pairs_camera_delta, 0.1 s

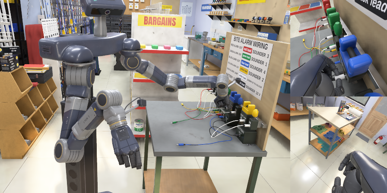R -29 227 789, 20 89 40, 32 33 -89, 8, tips 17 30 106, 18 63 108, 7 44 74, -10 40 66, -21 39 60. L 512 82 1470, 40 90 18, 13 14 -98, 0, tips 17 -35 106, 19 -56 108, 6 -45 63, -10 -43 56, -22 -42 51. Base. Camera 661, 5 -94 -33

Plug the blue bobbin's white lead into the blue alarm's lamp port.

R: position x=+1 y=+0 z=+0 rotation rx=-0.1 ry=+0.0 rz=+0.0 grip=+1 thumb thumb_x=+0 thumb_y=+0 thumb_z=+0 index index_x=+0 index_y=+0 index_z=+0 middle middle_x=+0 middle_y=+0 middle_z=+0 ring ring_x=+0 ring_y=+0 ring_z=+0 little little_x=+1 little_y=+0 little_z=-1 | L: position x=+8 y=+0 z=+0 rotation rx=+0.0 ry=-0.3 rz=-0.3 grip=-1 thumb thumb_x=+2 thumb_y=-14 thumb_z=-7 index index_x=+3 index_y=+13 index_z=-8 middle middle_x=+0 middle_y=+0 middle_z=+1 ring ring_x=+0 ring_y=+0 ring_z=+0 little little_x=+0 little_y=+0 little_z=+0 | base forward=+0 left=+0 turn_left=+0.0
